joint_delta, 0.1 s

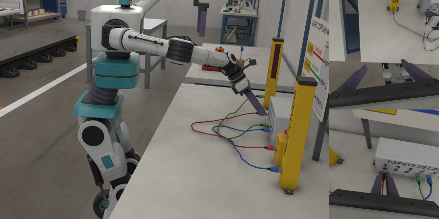R joints 88 39 -103 89 -130 60 75, 666 -238 60, 63 -10 -77, -17 -99 0, 14. L joints 133 28 -103 90 -53 98 -120, 423 122 326, 0 0 -100, 0 -100 0, 128. Torso joints 359. Base. Camera 239 -1685 573, 1 94 -34, 100 0 5

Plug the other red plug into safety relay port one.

R497492502478503490489486 L499499500498500500499500
